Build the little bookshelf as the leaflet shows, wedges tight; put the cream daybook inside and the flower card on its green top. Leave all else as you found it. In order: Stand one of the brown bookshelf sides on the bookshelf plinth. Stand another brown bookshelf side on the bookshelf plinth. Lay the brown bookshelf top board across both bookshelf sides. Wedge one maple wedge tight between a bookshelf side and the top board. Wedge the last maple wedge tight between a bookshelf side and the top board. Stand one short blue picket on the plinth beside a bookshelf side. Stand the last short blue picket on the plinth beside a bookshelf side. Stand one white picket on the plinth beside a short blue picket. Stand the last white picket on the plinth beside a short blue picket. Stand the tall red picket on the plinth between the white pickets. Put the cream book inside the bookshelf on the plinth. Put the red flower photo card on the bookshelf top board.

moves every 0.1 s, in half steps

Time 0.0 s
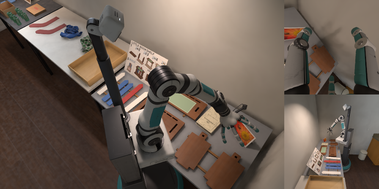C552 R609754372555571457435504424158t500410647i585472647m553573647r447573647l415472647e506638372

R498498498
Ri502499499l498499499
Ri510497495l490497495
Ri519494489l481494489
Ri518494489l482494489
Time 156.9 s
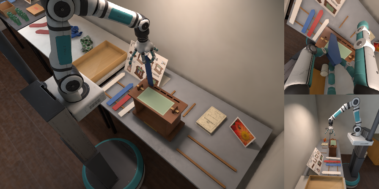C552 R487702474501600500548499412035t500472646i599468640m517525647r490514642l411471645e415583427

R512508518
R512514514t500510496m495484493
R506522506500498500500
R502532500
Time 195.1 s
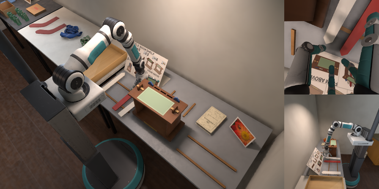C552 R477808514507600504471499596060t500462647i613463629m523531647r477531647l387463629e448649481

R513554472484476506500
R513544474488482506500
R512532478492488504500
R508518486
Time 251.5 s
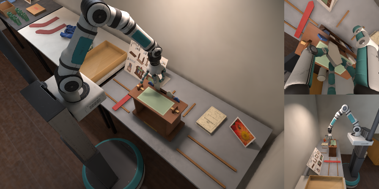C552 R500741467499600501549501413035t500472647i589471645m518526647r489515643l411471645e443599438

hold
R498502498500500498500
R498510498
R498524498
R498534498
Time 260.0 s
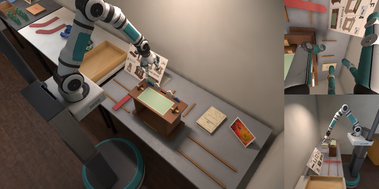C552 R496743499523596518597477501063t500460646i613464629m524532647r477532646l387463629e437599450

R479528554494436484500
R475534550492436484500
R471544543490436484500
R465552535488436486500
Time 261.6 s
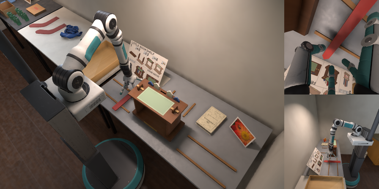C552 R450806509505600509454495589063t500460646i613464629m524532647r477532646l387463629e438643486

R441576469488456504500
R451566471490464504500
R464550479494474502500
R476538486496482502500
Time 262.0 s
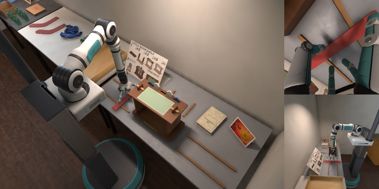C552 R439821503501600501431500573063t500460646i613464629m524532647r477532646l387463629e434657492

R486524490
R496512496500498500500
R500504496
hold
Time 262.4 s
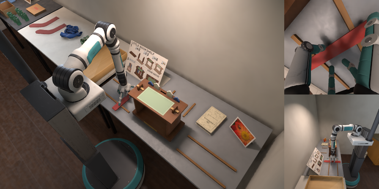C552 R438825503500600500428500570063t500460646i613464629m524532647r477532646l387463629e433660493

hold
hold
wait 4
R500502496
R500508496
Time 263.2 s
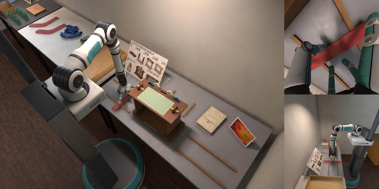C552 R438825502500600500428500570063t500460646i613464629m524532647r477532646l387463629e433661493

R500516498
R498522498
R498524496
R500520498500500500500
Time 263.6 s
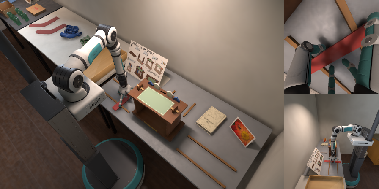C552 R438830503500600500428500570063t500460646i613464629m524532647r477532646l387463629e433665493

R500512498
R500506498
hold
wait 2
Rt500503500m498497500r502498500
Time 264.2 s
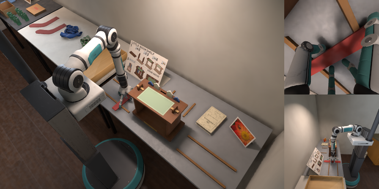C552 R438832503500600500428500570063t500460646i613464629m524532647r477532646l387463629e433668493

Rt500507500m496494500r504495500
Rt500510500m494492500r506492500
Rt500505500m497496500r503496500
Rm497496500r503496500
Rt500503499i499500501m499498499r501498499l501500500
Rt500506498i496501504m497495498r502496498l503501503
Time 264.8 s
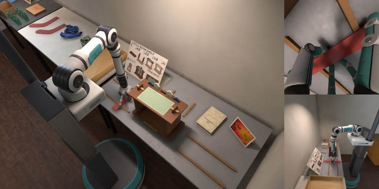C552 R438832503500600500428500570049t500467647i613464629m519526647r481526647l387463629e433667493

Rt500508497i494502505r502496498l506502505
R498498494t500508497i493502506m497495498r503495498l506502505
R496498494i494502505l506502505
R494498494i494502505l506502505
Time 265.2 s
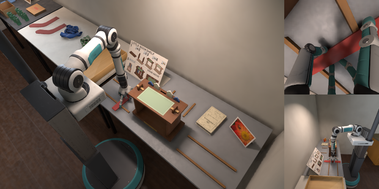C552 R437832502500600500428500570047t500468646i606466635m518526647r482526646l394465635e433668493

R490498488i494502505m498494498r502495499l506502505
R486498482i494502504l506502504
R480498476l506502504
R477498472
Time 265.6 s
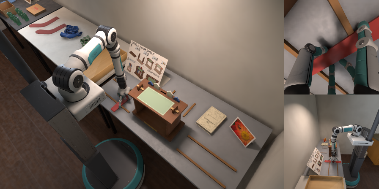C552 R434832499499600500428499570047t500468646i599468640m518526647r482526647l401468640e432667493

R477498472i496501502r501494498l506502503
R479498474i495502503
R484498482
R490500488i494502503l505502503
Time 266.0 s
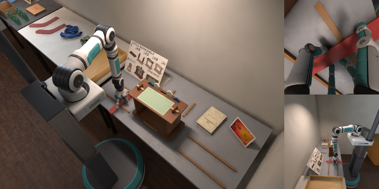C552 R430832495500600500428500570047t500468646i597468641m518526647r482526647l405468642e430667494

R494500492m499494498l506503503
hold
Ri495503503m499493498l504503502
hold
Ri496503502
Rt500503499i499501501m500497499r501497499l501501501
Rt500499500i501500499m501500500r501500500l501500500
Rr500501500l501500500
Rt500499500m501501500r499501500l500501500
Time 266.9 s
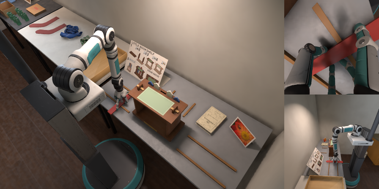C552 R429832494500600500428500570050t500467647i593467643m519527647r482527647l408468643e430667494

Rt500499500
Rt500498500m501501500r498501500
Rt500495500i502500500m503504500r496504500l498500499
Rt500496500i511498494r497503500l494500497
Ri516497490l485497491
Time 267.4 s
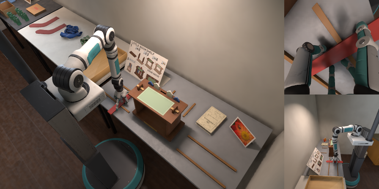C552 R429832494500600500428500570059t500462647i599466640m522531647r478531647l404468641e430667494

Ri512498491m501501500
R500494498i509498493l488497492
R500490498i504499496l492498493
R502484500
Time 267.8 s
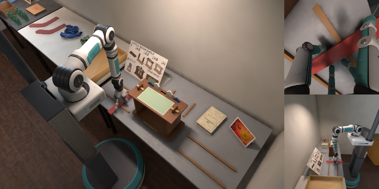C552 R429831494500600500428500570060t500462647i609465633m522531647r478531647l390464632e430666494

R506474504500502500500i504499496
R516468512500504500500l498499498
R528464523500508500500i504499496
R539466535500512500500
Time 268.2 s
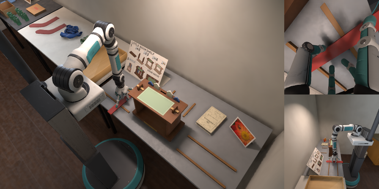C552 R434824498500600500432500573060t500462647i609465633m522531647r478531647l388463629e431660493

R549472547500514500500
R553478553500516500500
R557482555500518500500
R557488553500518500500
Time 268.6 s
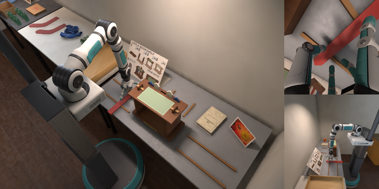C552 R446819510500600500442500581060t500462647i608465633m522531647r478531647l387463629e435657491

R557490553500518500500
R555490551502516500500
R549490547502514498500
R537494535500510498500
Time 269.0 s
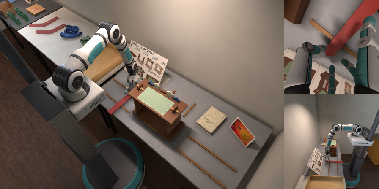C552 R457818522500600500451500587060t500462647i608465633m522531647r478531647l387463629e438660490

R524496520500506500500
R512496508
R504496502
hold
hold
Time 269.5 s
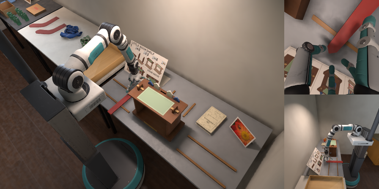C552 R459818524500600500453500588060t500462647i608465633m522531647r478531647l387463629e439661489

R500504498
R498512498
R496526496
R496536496
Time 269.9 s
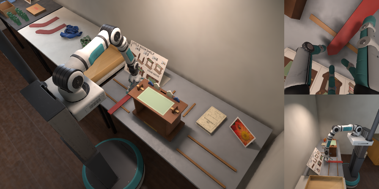C552 R459822524500600500453500588060t500462647i608465633m522531647r478531647l387463629e439664490

R498542498
R498544498
R498536496
R498526496
